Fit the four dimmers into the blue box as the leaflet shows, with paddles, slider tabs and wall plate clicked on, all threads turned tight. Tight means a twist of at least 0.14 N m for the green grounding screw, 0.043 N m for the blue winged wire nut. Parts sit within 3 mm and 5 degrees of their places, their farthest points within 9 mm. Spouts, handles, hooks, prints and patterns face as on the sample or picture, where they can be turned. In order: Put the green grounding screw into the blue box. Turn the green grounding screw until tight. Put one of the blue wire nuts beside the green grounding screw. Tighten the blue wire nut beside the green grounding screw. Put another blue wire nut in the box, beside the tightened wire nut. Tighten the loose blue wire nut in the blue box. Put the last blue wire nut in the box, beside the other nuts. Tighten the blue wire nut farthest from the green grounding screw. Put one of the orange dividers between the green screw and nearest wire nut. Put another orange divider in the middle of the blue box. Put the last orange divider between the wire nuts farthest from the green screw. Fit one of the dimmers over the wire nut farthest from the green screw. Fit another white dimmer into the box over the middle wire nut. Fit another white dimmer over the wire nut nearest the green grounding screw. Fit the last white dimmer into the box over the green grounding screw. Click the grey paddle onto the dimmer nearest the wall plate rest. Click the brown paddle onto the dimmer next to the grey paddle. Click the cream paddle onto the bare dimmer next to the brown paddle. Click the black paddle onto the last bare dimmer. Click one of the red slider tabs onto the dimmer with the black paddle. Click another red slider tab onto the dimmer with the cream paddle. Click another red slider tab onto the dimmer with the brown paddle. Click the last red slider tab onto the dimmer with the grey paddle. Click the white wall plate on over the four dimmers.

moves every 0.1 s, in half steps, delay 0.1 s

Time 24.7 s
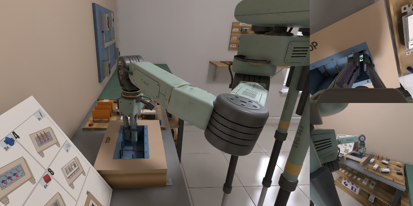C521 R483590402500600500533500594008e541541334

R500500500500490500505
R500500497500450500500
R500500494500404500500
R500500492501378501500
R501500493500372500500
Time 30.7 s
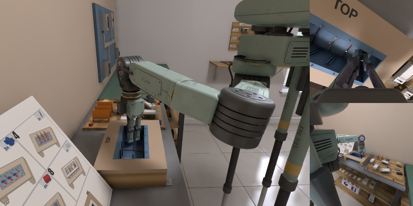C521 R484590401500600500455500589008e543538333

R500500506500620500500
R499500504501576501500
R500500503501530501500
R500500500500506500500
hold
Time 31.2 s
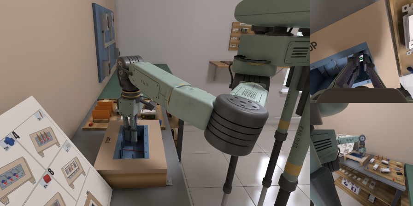C521 R483590402500600500532500595008e541542333

hold
R500500497500450500505
R499500496500400500500
R500500494500376500500
R501500493500374500500
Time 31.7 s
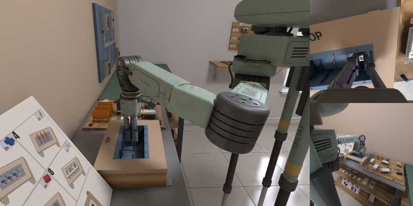C521 R483591401501600500489500599013e542539333

R504500493499372501500e511486494
R506500494500374500500e513482496
R506500497500372500500e511478497
R506500497500372500500
R506498500500374500500
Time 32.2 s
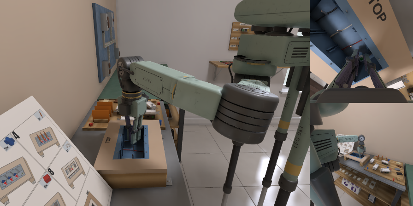C521 R484591400500600500406500533013e545533333

R507500499500374500500
R507500501500372500500
R506500503500374500500
R506500506500372500500
R504500504500390500495
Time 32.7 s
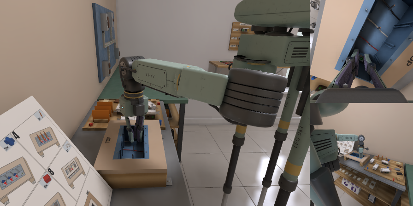C521 R486590400500600500429500430013e547525334

R500500500500472500500
R497498497500564500500
R496500496500616500500
R494500497500626500500
R493500499500626500500
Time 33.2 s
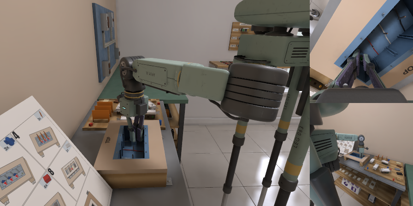C521 R486590400500600500417500445008e546528333

R493500499500630500500
R493500501501626501500
R493500501500626500500
R493500504500630500500
R494500506500628500500e487532501
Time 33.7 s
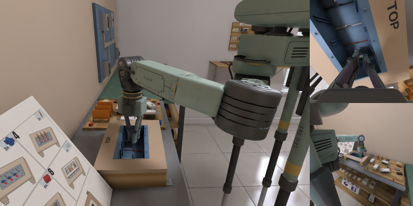C521 R484591400500600500415500552008e544535333

R496500507500626500500
R497500506500628500500
R499500507500628500500
R500500506500618500500
R500500506500576500500
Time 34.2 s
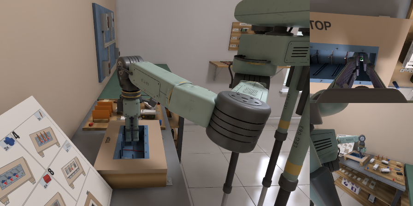C521 R483591402500600499509501600008e541541333

R500500503500532500500
hold
hold
R500500497501450499505
R500500494500400500500
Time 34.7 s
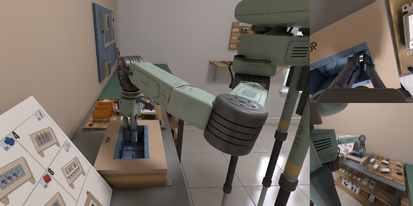C521 R483591402500600499532501595008e541541333

R501500493500374500500
R501500493501372501500
R501500493501374501500
R504500493500374500500e511482497
R506500497500374500500e506484500
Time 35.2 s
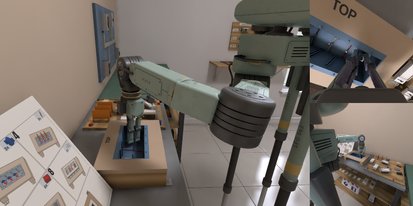C521 R484591400500600500430500571013e544536333

R507500499500370500500
R507500499500370500500
R508500500500370500500
R507500501500374500500
R506500503500372500500
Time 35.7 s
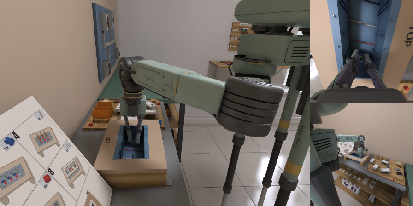C521 R485591400500600500406500467013e546529333

R504500504501372501500
R504498504501388501495
R501500501500470500500
R497500497500564500500
R494500497500616500500
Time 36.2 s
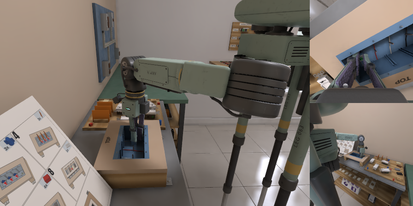C521 R486590401500600500454500411008e547524334

R493500496500628500500
R493500499500630500500
R492500500500630500500
R493500501500628500500
R493500501500626500500
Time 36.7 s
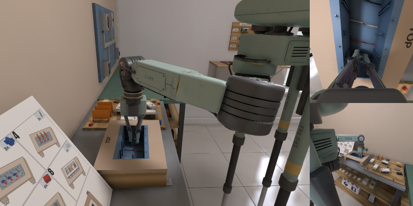C521 R485591400500600500400500499008e545532333

R493500504500628500500
R494500506500628500500
R496500507500630500500e490528501
R497500506500626500500e489532503
R499500507500628500500
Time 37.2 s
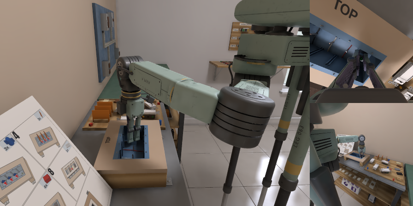C521 R483591401500600500465500594008e542540333

R501500507500620500500
R501500504500578500500
hold
hold
R500500500
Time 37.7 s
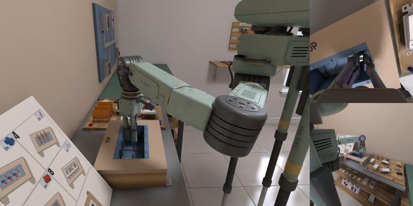C521 R483591402500600500532500595008e541542333

R500500500500492500505
R500500497500450500500
R500500494500404500500
R500500492500378500500
R501500493500374500500
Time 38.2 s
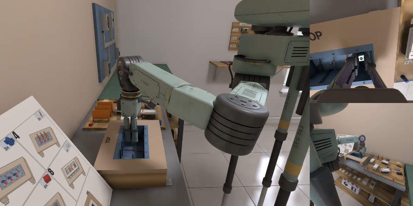C521 R483591401500600499489501599013e542540333

R503500494501374501500
R504500496501372501500
R506500497500374500500
R506500497500372500500
R507500499500372500500
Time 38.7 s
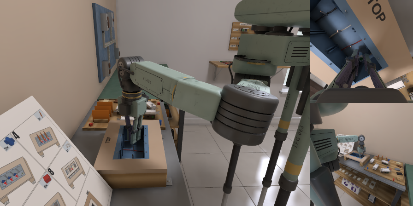C521 R484591400500600499406500534013e544533333

R508500500501372501500
R507500501501374501500
R506500503500370500500
R504500504501372499500
R504500504500386500495
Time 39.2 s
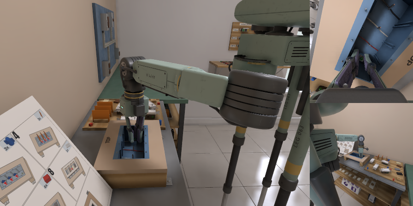C521 R486591400500600500428500430013e546526333

R501500501500470500500
R499500499500564500500
R496500496500616500500e496538493
R493500496500630500500
R493500499500628500500
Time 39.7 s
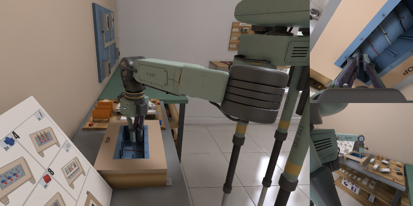C521 R486591400500600500423500436008e546527333

R492500500500630500500
R493500501500630500500
R493500501500626500500
R493500504500628500500
R494500506500626500500
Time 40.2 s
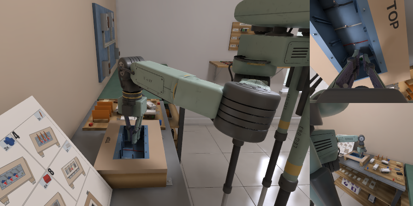C521 R484591400500600500415500552008e544536333

R496500507501626499500
R499500507500628500500
R499500507500630500500
R501500507500620500500
R501500504501578499500
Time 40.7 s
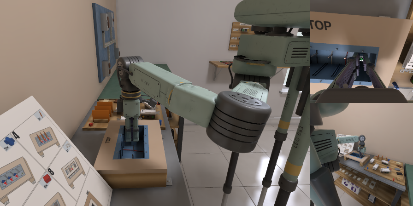C521 R483591402500600500509500600008e541541333

R501500501500532500500
R500500500
R500500500500500500500
R500500500500490500505
R500500497500450500500e500502500
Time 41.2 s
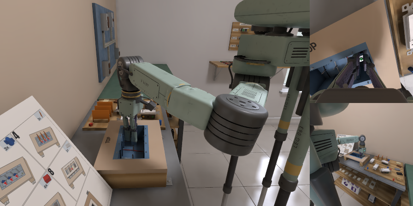C521 R483591402500600500532500595008e541541333

R500500494500404500500
R500500492500378500500
R501500493500374500500
R503500494501374501500
R504500496501372501500
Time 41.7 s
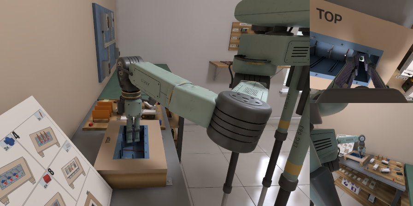C521 R484591401500600500448500585013e543538333

R506500494500370500500
R506500497500372500500
R507500499500374500500
R507500501500374500500
R507500501500374500500
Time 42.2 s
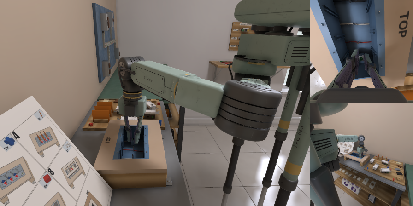C521 R485591400500600499401500489014e545531333

R506500503501374501500
R504500504501372501500
R503500506500388500494
R500500503501470499500
R499500499500564500500
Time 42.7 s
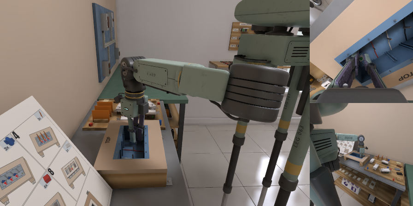C521 R486591401500600500453500412013e547525334

R496500496500616500500
R496500496500626500500
R494500497500626500500
R493500499500626500500
R492500500500628500500
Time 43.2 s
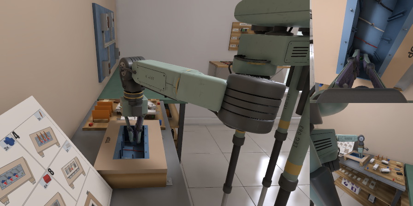C521 R485591400500600500401500487008e545532333

R493500501500628500500
R494500503500630500500e490530501
R493500504500630500500
R494500506500630500500
R497500506500626500500
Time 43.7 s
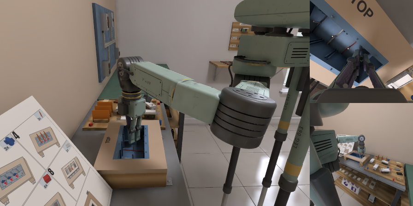C521 R484591401500600500446500584008e542539333

R499500507500628500500
R499500507500620500500
R499500504501576501500
R499500501501530501500
hold
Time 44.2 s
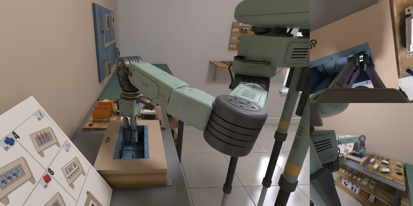C521 R483591402500600500530500595008e541542333

hold
R499500499500454500505
R499500496500410500500
R500500494500386500500
R501500493500384500500
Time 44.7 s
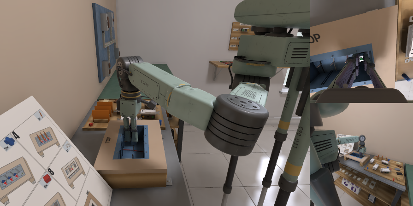C521 R483591401500600500495500600013e542540333

R503500494500386500500e510486496
R503502494500386500500
R504502496500386500500
R506502497500386500500
R507502499500384500500
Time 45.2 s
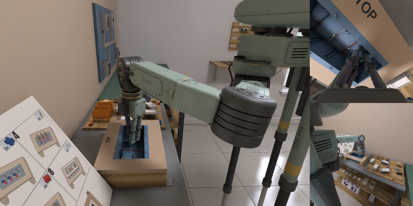C521 R484591400500600500413500548013e544535333

R507502499500388500500
R506502500500388500500e507482499
R506502503500386500500
R506502503500384500500
R506502503500394500500
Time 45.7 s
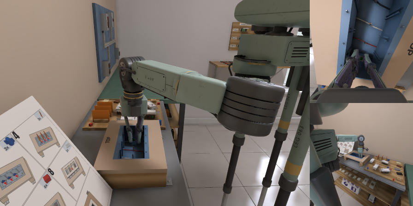C521 R486591400500600500412500453013e546529333

R501508504500428500500
R501514501500472500487
hold
hold
hold
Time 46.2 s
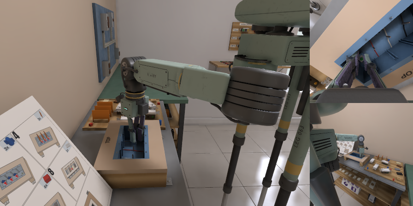C521 R486591400499600500439500421009e547527333

hold
hold
hold
hold
R499514501499508499500
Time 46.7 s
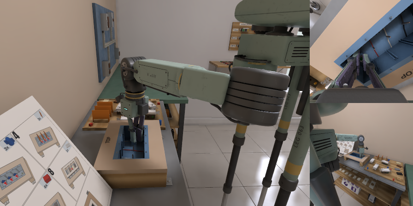C521 R486591400499600500439500421007e547527333

R497514500499546499500
R494514497500588500500
R494514497500610500500
R493514499500616500500
R493514499499618499500
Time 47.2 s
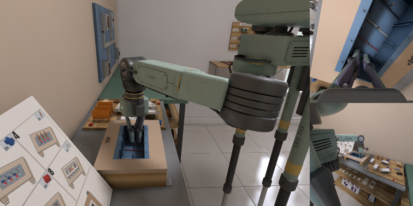C521 R485591400499600500405499467007e546531332

R493514501499620499500
R494514503500618500500
R494514503500618500500e490532501
R494514506500620500500e492532500
R494514506500620500500e490528501
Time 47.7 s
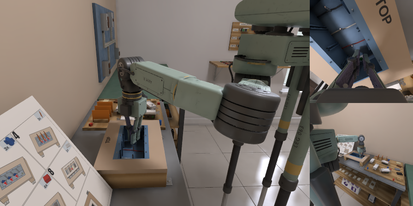C521 R484591400500600500423500563007e543537333

R497514506500618500500e489528503
R497514506500616500500
R499514507500602500500
R500514506500584500500
R501514504500564500500
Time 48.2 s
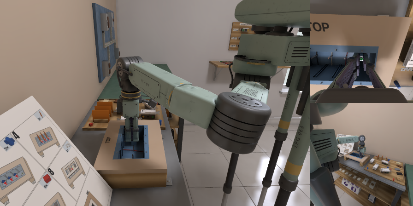C521 R483591401500600500505500600007e541541333

R500512503500548500500
R499508501500528500500
R500504500500512500510
R500502500500504500506
R500500500
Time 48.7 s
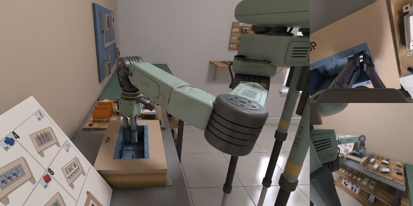C521 R483591402500600500531500595008e541542333

hold
hold
hold
hold
R500480500
R500456500
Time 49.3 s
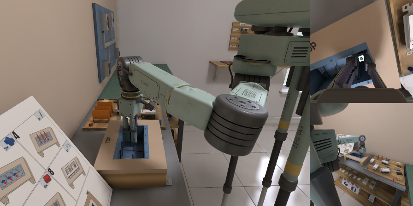C521 R483591402500600500532500595013e541541333

R500436500e501458504
R501430504500496500505e507430507
R513442518500482500500e507428510
R528464540500462500500
R548484568500434500500
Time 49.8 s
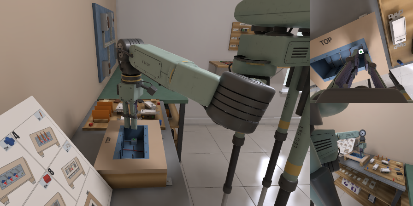C521 R485576404500600500524500597018e542527336

R564492591500410500500
R574500604500398500500
R577506607501394499500
R567516594503406500500e462466544
R559522580503420500500e446510536
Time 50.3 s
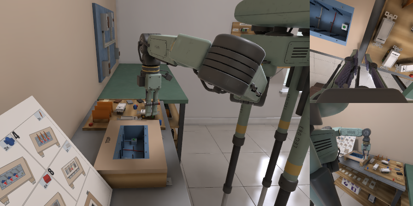C521 R502575428500600499447501585018e535512346

R539528554503450500500e450530524
R518530527501478499500
R506524509
R501514501
R500506500
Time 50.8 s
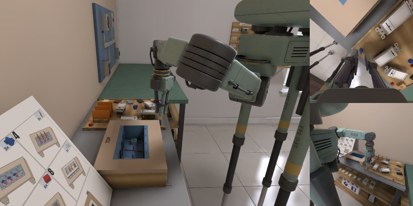C521 R509581437500600499424500565018e528516349

hold
hold
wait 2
R499512499500502500500
R499524499500504500500
R500532500
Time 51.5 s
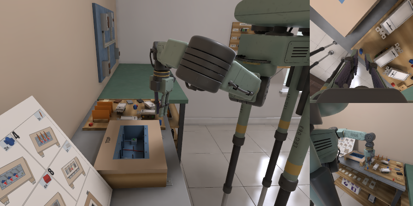C521 R509583437500600500425500566018e527518349

R500534500
R500528500
R500518500
R500508500
hold
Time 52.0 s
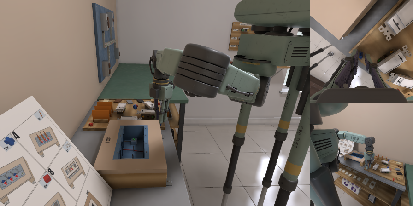C521 R508590437500600500425500567018e526520349

hold
R500500500500500500490
hold
hold
hold
hold
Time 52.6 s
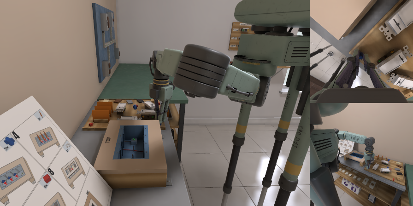C521 R509590437500600500425500567009e526520349

hold
R500500500500500500497
hold
hold
hold
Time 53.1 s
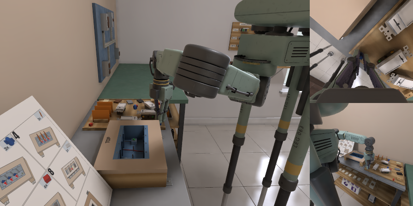C521 R509590437500600500425500567009e526520349

hold
R499476499500486500500
R497452494500466500500
R489430477500430500500e528484483
R480424457500400500500e540492472
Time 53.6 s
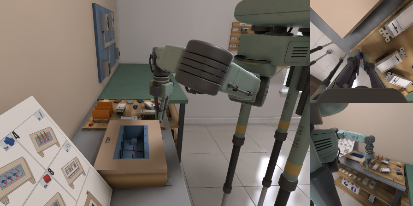C521 R508585437500600500419500558008e528517349

R471434442500384500500e546500464
R467446432500380500500e558484465
R465462428500380500500e553498465
R464472423500380500500e554492472
R461482421500378500500e551494475
